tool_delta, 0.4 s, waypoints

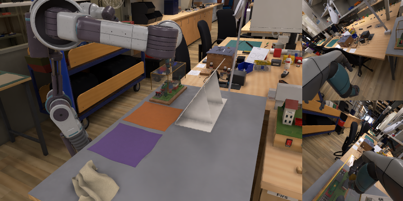R 100 441 1438, 1 100 2, 37 -2 93, 15, tips 21 38 153, 35 73 155, 9 74 154. L -206 378 1847, 0 100 0, -90 0 -44, 35, tips 21 -20 153, 21 -96 155, 9 -54 93. Base. Camera 1506, -1 44 90, 100 3 0

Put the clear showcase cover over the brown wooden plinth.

R500499516499500499486t502522493i498489496m499489495 L500500500t500500500i500500500m500500499 B500500500
